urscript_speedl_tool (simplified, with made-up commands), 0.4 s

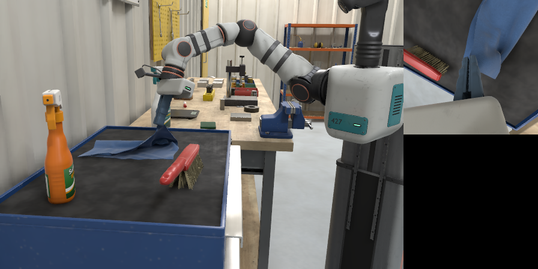R -116 227 970, -26 91 -32, -57 13 82, 1. Camera 1286, 0 26 96, 100 -1 0

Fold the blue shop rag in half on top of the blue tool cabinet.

speedl(in_tool([-0.040, -0.074, 0.111, 0.18, -0.03, -0.16]), a=5)
rq_move(254)
